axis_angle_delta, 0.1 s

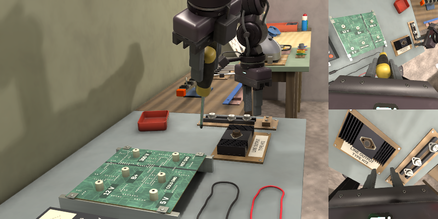R 396 -145 81, 0 0 -100, 53 -85 0, 36. L 485 219 274, 13 -48 -87, -58 -74 33, 30. Base. Camera 421 832 397, 21 -93 -30, -98 -20 -8

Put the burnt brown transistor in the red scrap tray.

right position: 1.5 2.4 0.4; rotation: 0.00 0.00 -1.00 17.0
left position: 0.0 0.0 0.0; rotation: -0.98 -0.11 -0.16 0.1; gripper: 0.0
base: 0.0 0.0 0.0
